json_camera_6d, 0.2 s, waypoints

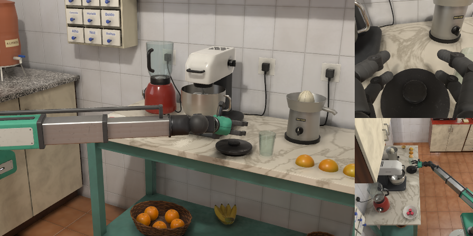R 226 30 1662, 62 3 78, 76 20 -62, 69, tips 19 -42 146, 18 43 147, -18 43 146, -18 -43 146. Camera 658, 0 -95 -31
{"arm": {"position": [0.226, 0.030, 1.662], "rotation": [0.179, -0.978, -0.103, 0.760, 0.204, -0.617], "gripper": 0.069, "thumb": [0.019, -0.042, 0.146], "index": [0.018, 0.043, 0.147], "middle": [-0.018, 0.043, 0.146], "ring": [-0.018, -0.043, 0.146]}}

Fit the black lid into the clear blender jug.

{"arm": {"position": [0.226, 0.053, 1.669], "rotation": [0.169, -0.979, -0.116, 0.760, 0.204, -0.617], "gripper": 0.070, "thumb": [0.019, -0.043, 0.146], "index": [0.018, 0.043, 0.147], "middle": [-0.018, 0.043, 0.146], "ring": [-0.018, -0.043, 0.146]}}
